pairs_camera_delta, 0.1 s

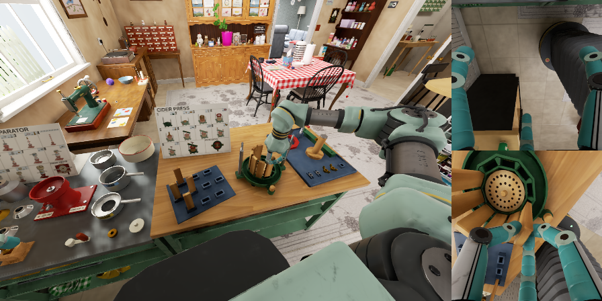R 205 44 669, 3 68 73, 22 71 -67, 8, tips 0 -16 147, 8 7 147, -6 7 146. L -451 204 230, 0 73 68, 74 -46 49, 142, tips 0 82 147, 71 -41 147, -71 -41 147. Base. Head -22 43. Camera 670, 0 -73 -69

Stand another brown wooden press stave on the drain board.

R: position x=-1 y=+14 z=+13 rotation rx=+0.2 ry=-0.1 rz=+0.0 grip=-8 thumb thumb_x=+0 thumb_y=+11 thumb_z=-5 index index_x=-1 index_y=-4 index_z=-1 middle middle_x=+6 middle_y=-9 middle_z=-5 | L: position x=+0 y=+0 z=+0 rotation rx=+0.1 ry=+0.0 rz=+0.0 | base forward=+0 left=+0 turn_left=+0.0
